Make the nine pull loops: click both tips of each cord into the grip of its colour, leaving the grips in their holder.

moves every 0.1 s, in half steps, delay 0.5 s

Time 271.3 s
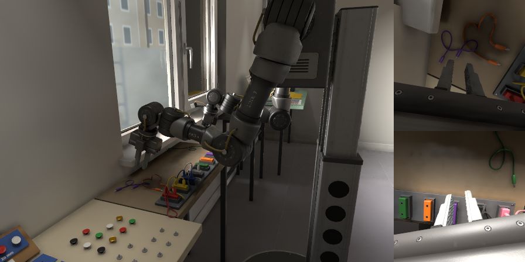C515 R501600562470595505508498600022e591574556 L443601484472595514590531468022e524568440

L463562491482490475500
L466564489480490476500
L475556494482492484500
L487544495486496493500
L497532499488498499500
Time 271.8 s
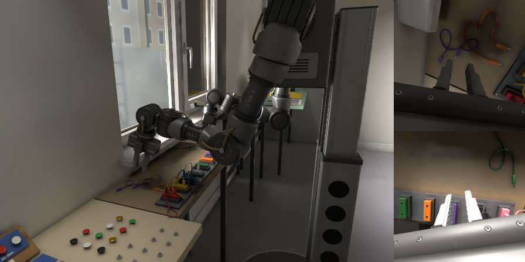C515 R501600562469595505508498600022e591574556 L440606483477597509592524469026e517566442

L505522502492500502500
L508514507496500502500
L510508511498500501500
L509502515
L509502514
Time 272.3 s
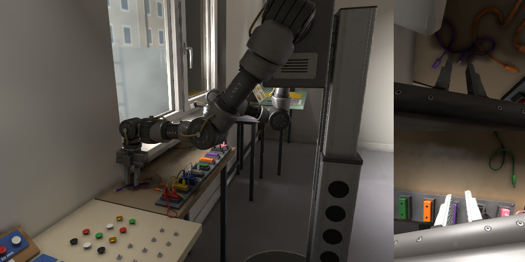C515 R501600562470595505508498600022e591574556 L434621481492599492596505473026e505557448

L509502509
L504502505
hold
L501502502
L501502502500500500490
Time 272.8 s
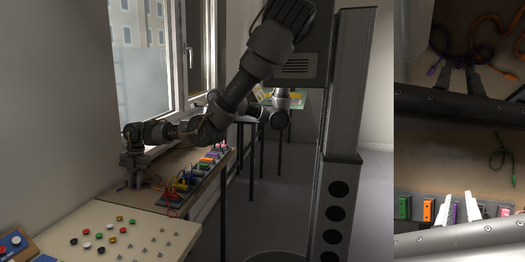C515 R501600562470595505508498600022e591574556 L436623484491599489596505473026e505557450

L501502502500500500490
L501502502500500500490
L499502503500500500490
L501502502500500500484
hold
L500500500503500501500
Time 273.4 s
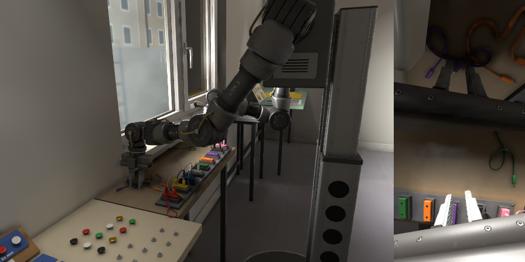C515 R501600562470595505508498600022e591574556 L437624485492599488596505473020e505557450

L501490497504500500500
L504476494508500498500
L507458492513496500500
L512444492517490503500
L516436497518482509500
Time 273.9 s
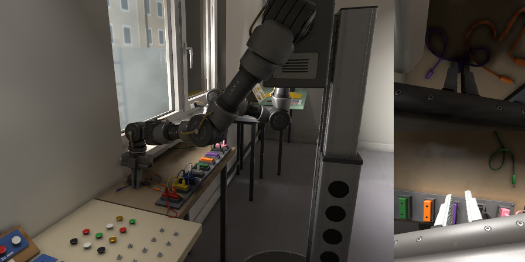C515 R501600562470595505508498600022e591574556 L437624485491599489596505473008e506557450

L517434503518476514500
L517434508518472516500
L518436509520472515500
L518436509523472516500
L518434509522472514500
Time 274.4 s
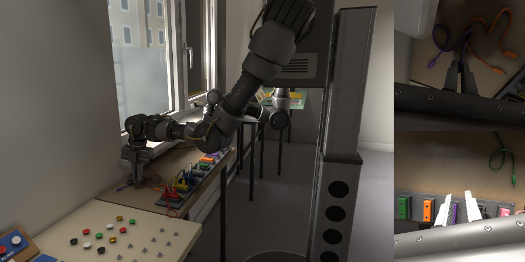C515 R501600562470595505508498600022e590574556 L439612484489599500597511480008e512562445

L519434513522474514500
L519436518522476514500e506506475
L520436519524478513500e501504473
L519434522526478512500e497502475
L521434521526478512500e495500476
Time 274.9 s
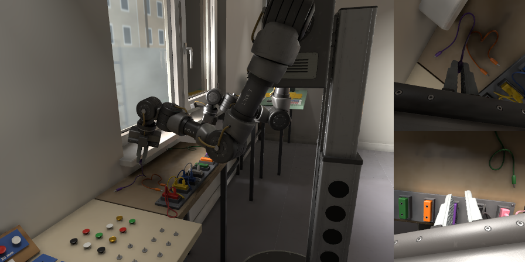C515 R501600562470595505508498600022e590574556 L444594486472595514596526509008e520567439

L521434521525480511500e493498475
L522434523527482510500e489496476
L521436526528482509500e486496480
L521438530530484508500e487496486
L523442536529488506500e486494493
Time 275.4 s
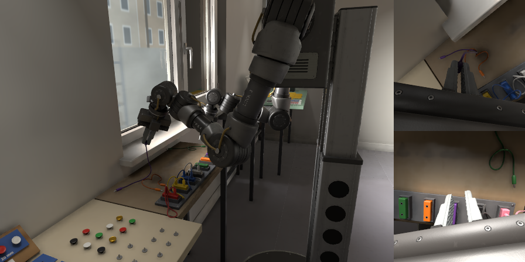C515 R501600562470595505508498600022e590574556 L449577491457586527587533536008e520568432

L526444541529492506500
L526444545529494504500
L526446545528494503500
L526446545529494502500
L527448545530496504500
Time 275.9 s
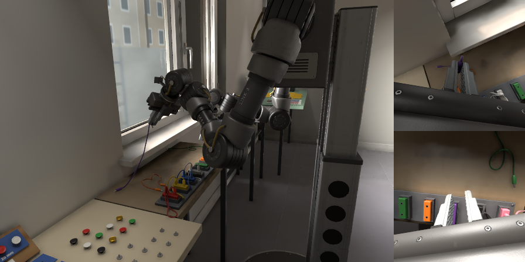C515 R501600562470595505508498600022e591574556 L455560498445574540578527557008e516567427

L530450546529498502500
L534460544526502503500
L539470546522506505500
L543480549520510506500
L546484547519512507500
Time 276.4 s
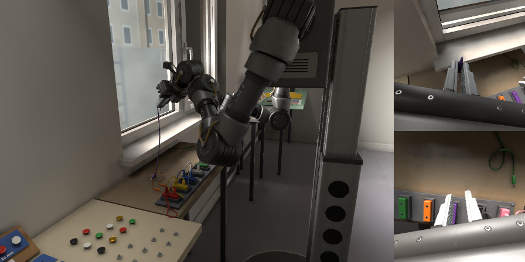C515 R501600562470595505508498600022e591574556 L462545510440559554573513567008e512565428

L548486546517512508500
L542488542514510507500e513506505
L532492531511508504500e504502500
L520494519507506501500e501502497
L511498508e501502497
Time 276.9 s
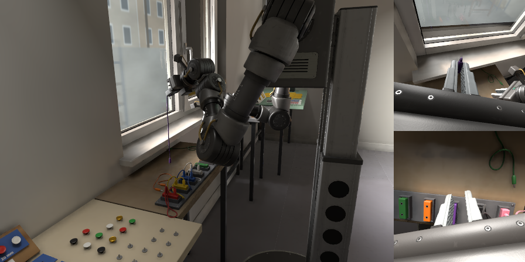C515 R501600562470595505508498600022e591574556 L472538523442544568577502564008e514566431

Le499500498
hold
L500500500501500502500
hold
hold
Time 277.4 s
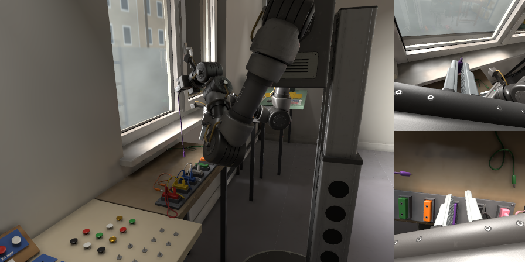C515 R501600562470595505508498600022e591574556 L479536530445536575581500559008e517567432

hold
hold
hold
hold
hold
